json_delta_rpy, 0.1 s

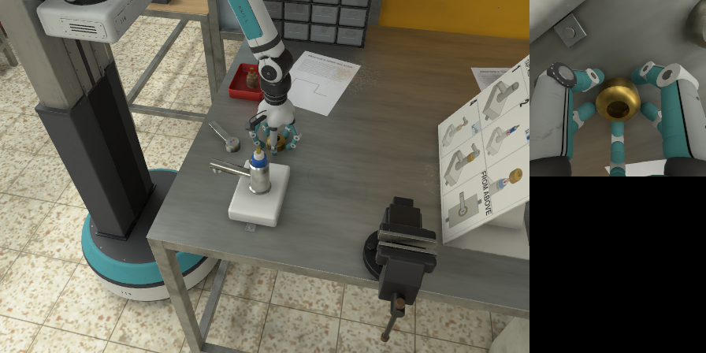R 583 -108 17, 0 0 -100, -12 99 0, 64, tips 0 -40 147, 38 -13 147, 23 32 146, -24 32 147, -38 -12 147. Base. Camera 787 -995 878, -17 65 -74, 97 24 -2

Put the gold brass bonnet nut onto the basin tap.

{"arm": {"grip": 0.38, "thumb": {"thumb_x": 0.0, "thumb_y": 4.0, "thumb_z": 0.0}, "index": {"index_x": -3.8, "index_y": 1.1, "index_z": 0.0}, "middle": {"middle_x": -0.8, "middle_y": -2.0, "middle_z": -0.1}, "ring": {"ring_x": 2.0, "ring_y": -1.8, "ring_z": 0.0}, "little": {"little_x": 2.8, "little_y": 1.1, "little_z": 0.0}}}
